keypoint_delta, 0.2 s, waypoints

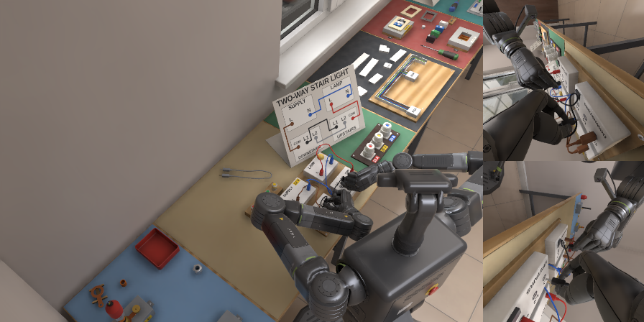R 358 1292 942, -68 52 51, -60 0 -80, 0, tips 16 37 124, 18 58 126, 7 45 63, -10 43 56, -22 42 51. L 279 1287 840, -68 53 50, -60 -2 -80, 1, tips 16 -35 125, 16 -58 126, 7 -45 63, -10 -43 56, -22 -42 51. Base. Camera 1379, -2 78 63, 100 3 0

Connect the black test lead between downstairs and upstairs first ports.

R500500500t505518493i501483494m500500500r500500500l501499500 L500504500503500503498500496t500491497i502509497m500500501r500500500l500500500 B500500500
